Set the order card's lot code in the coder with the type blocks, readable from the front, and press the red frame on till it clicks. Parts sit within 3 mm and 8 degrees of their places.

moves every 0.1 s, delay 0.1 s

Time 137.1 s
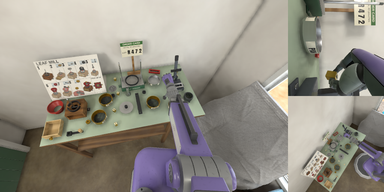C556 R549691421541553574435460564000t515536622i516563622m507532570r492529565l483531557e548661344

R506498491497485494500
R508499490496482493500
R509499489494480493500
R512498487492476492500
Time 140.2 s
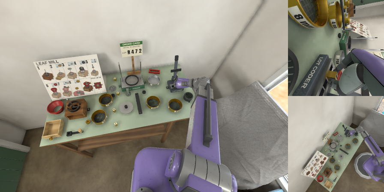C556 R564696407489573567401497487000t515536622i516563622m507532570r492529565l483531557e588650357

hold
hold
hold
R500499500499500500500t501507498i500494499
R501499500498500500500t500499500i501500500r500500501
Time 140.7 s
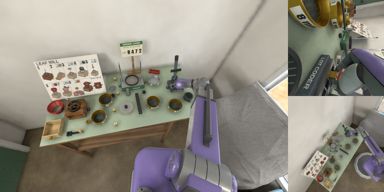C556 R564696407489573567401497487000t515536622i516563622m507532570r492529565l483531557e588651357

R501499500498500500500i500501500r500500501
Rr500500499
R500498500499500500500t500499500i499500500r500500499
Ri500501500
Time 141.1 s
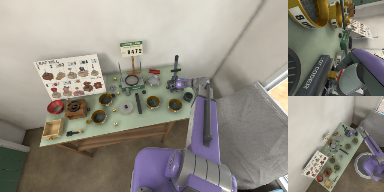C556 R564696407489575566401496487000t514535622i516565623m507533570r492529566l483531557e588650358

R500496499t500494500i500505501m500500501r499500500
R499493498t501490500i500507500m500500503r499501506l500499505
R495484495t500488500i499509500m500502511l499500509
R487476490t500488500i499510500m500501507l500500506
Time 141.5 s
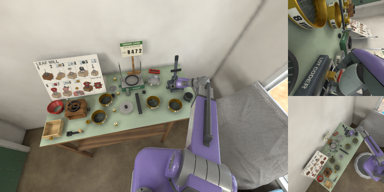C556 R564695406489575565401496488007t515529622i516569623m507533571r492529567l483531558e588649358

R472479480500498500500m499503510r500501503l500501503
R457488470500495500500i500503500m499502507r500501503l500501502
R449496463501488500500m500502507r500501503l500501502
R448501462502480501500m500501503r500501503l500501502
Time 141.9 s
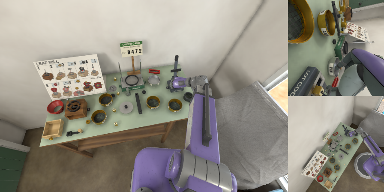C556 R554688399487575565401497485024t515518622i515579623m506535583r491530574l482531565e579642351

R449504462503474501500m500501502r500501503l500501505
R449504463503471501500l500501505
R450504463503469502500
R451504464503467502500
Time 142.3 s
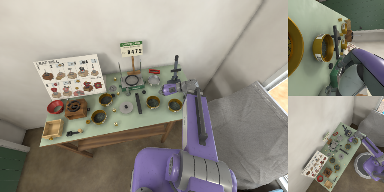C556 R532689384468573560411498455026t515517622i515579623m506536586r491532578l482532569e566643345

R451504465503466502500
R451504467502465503500
R452504468502466503500
R451503467502465504500
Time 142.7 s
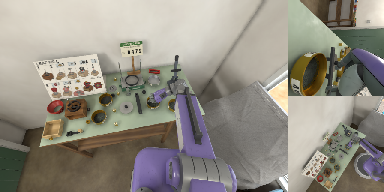C556 R511690369443570543439499421026t515517622i515579623m506536587r491532578l482532570e553645348

R451503467501466504500
R450504467501466504500
R448504467501467504500
R447504466500468504500
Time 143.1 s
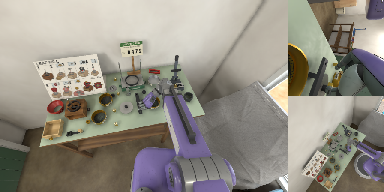C556 R491692355426566514481500402026t515517622i515579623m506536587r491532578l482532570e533648352

R447505466500471503500
R446505465499474503500
R448505465499480503500
R452505467499487502500
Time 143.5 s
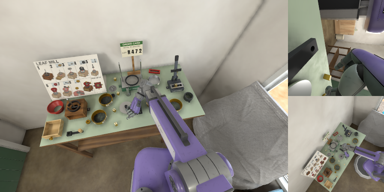C556 R469694340424563483522500402026t515517622i515579623m506536587r491532578l482532570e507651353

R462505473500493502500
R474503481
R487501490
R495500497
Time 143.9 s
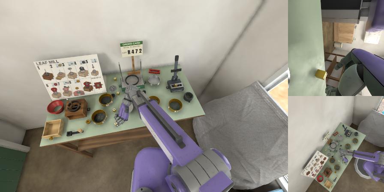C556 R453696329426562474534500406026t515517622i515579623m506536587r491532578l482532570e491653347

hold
hold
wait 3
R502499500
hold
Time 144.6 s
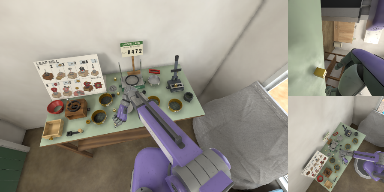C556 R452696328425561474533500406026t515517622i515579623m506536587r491532578l482532570e490654346

hold
hold
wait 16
R501508500t500502500i500503500
R500517500500499500500t500505500i500500499
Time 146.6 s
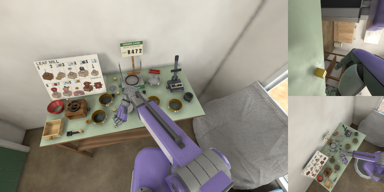C556 R452696328425561474533500406026t515517622i515579623m506536587r491532578l482532570e490654346

R500519500t500509500i500496500
R500515499500499500500t500510500i500492500
R501509499t500510500i500490500
R501505500t500509500i500489499
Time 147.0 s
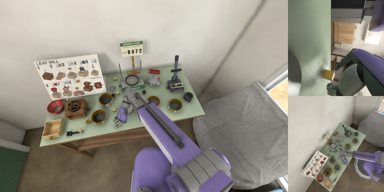C556 R452703328426561473534500406016t515525622i515575623m506536587r491532578l482532570e489659347

R501502500t500502500
Rt500503500i500495500
Rt500503500i500499500
Ri500499500
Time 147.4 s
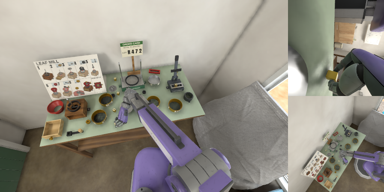C556 R452704328426561473535500406004t515531622i515565622m506536587r491532578l482532570e489661347

Rt501502499
Rt501506498i501493499m500499498r500499497l501500498
Rt502511496i502488498m500498496r500499496l501499496
Rt501512495i502488497m500498496r500499496l502499496
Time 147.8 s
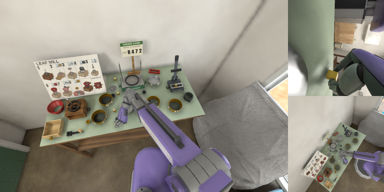C556 R452704328426561473535500406002t515533622i515565623m506536586r491532578l482532570e489661347

R501498500t501515495i502487497m500498496r500499496l502499496
R501495500m500498496r500499496l501500496
R502485503500503500500i502486497m500499496r500499496l501499496
R504475509500508501500t501512496m500499496r500499496l501499496
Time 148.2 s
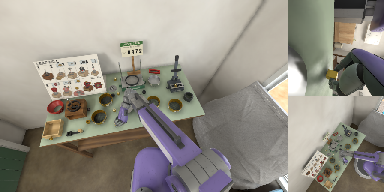C556 R452704328426561473535500406000t515535621i516564623m506534581r492530573l483531564e489660347

R510473522501518502500t501513496m500499496r500499496l501500496
R515477534501527503500t501514495m501499496r500499496
R518484539500531504500m501499496r500499496
R517489539500530504500m500499496r500500496l500500498
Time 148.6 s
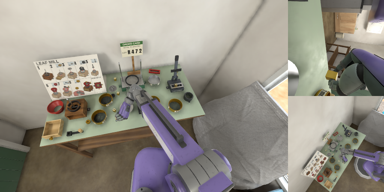C556 R455694337421560491513502401000t515534622i516563622m507532576r492529569l484531559e499652348

R516492537501528504500
R516493535501526504500m500500497r500500497
R518495537501527504500
R520496541501530504500
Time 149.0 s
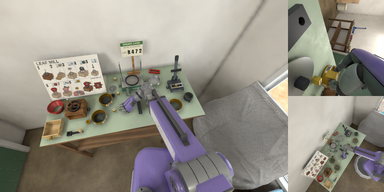C556 R461691353420556522474501403000t515534622i516562622m507532572r492529565l483531557e514651347

R523496546501533505500
R525497548501535507500
R527497548501535507500
R529497549502536507500
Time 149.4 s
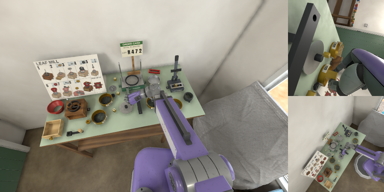C556 R470689372433551554437498423000t515534622i516562622m507532571r492528565l483531556e525652345

R530497548503536508500
R530498546503535508500
R530498542503534508500
R529498537503532507500
